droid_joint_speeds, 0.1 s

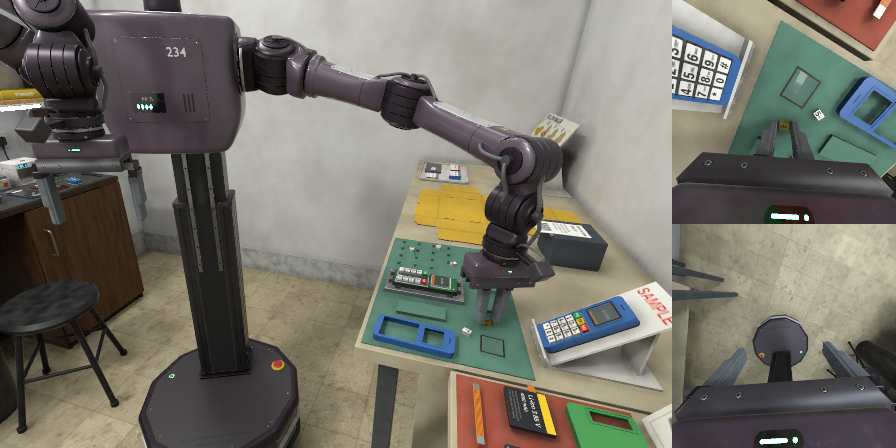R joints 130 23 -118 123 -61 24 -172, 370 -61 1058, 0 0 -100, 0 -100 0, 110. L joints 63 63 -70 47 -78 -5 -113, 474 584 872, 0 0 -100, -7 -100 0, 20. Torso joints 780. Base. Camera 947 222 1276, -90 15 -40, 16 99 2

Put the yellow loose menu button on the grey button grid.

[0.00, 0.00, 0.00, 0.00, 0.00, 0.00, 0.00, 0.00, 0.00, 0.00, 0.00, 0.00, 0.00, 0.00, 0.00, 0.91, 0.000, 0.000, 0.000, 0.00]
